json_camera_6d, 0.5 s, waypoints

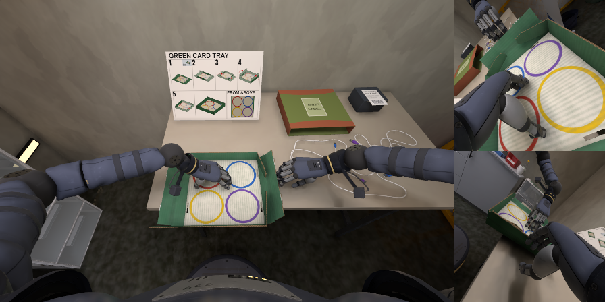R 213 115 650, -35 54 76, -94 -20 -29, 38, tips 15 19 124, 21 74 126, 4 69 123, -12 75 122, -28 77 109. L -54 134 703, 3 57 82, -100 3 1, 96, tips 15 11 123, 21 -105 124, 4 -105 125, -13 -107 122, -28 -103 103. Base. Head 0 54. Camera 1463, 0 -59 -81
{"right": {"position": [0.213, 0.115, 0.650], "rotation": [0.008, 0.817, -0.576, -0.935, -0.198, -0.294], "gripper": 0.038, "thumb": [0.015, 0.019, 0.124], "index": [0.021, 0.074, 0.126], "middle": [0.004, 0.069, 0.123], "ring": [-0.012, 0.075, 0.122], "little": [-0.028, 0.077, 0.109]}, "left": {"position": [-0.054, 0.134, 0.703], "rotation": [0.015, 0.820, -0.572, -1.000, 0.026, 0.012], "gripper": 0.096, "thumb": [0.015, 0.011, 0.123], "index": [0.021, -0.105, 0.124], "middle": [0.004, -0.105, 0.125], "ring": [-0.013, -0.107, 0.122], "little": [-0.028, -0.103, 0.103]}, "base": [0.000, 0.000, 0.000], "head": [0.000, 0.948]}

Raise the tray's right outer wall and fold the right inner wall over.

{"right": {"position": [0.158, 0.108, 0.642], "rotation": [0.009, 0.812, -0.583, -0.940, -0.193, -0.283], "gripper": 0.043, "thumb": [0.015, 0.019, 0.124], "index": [0.021, 0.075, 0.125], "middle": [0.003, 0.079, 0.127], "ring": [-0.012, 0.076, 0.122], "little": [-0.027, 0.077, 0.109]}, "left": {"position": [-0.058, 0.141, 0.711], "rotation": [0.013, 0.811, -0.584, -1.000, 0.008, -0.011], "gripper": 0.096, "thumb": [0.016, 0.008, 0.123], "index": [0.021, -0.105, 0.124], "middle": [0.004, -0.103, 0.127], "ring": [-0.013, -0.107, 0.122], "little": [-0.028, -0.105, 0.102]}, "base": [0.000, 0.000, 0.001], "head": [0.001, 0.948]}
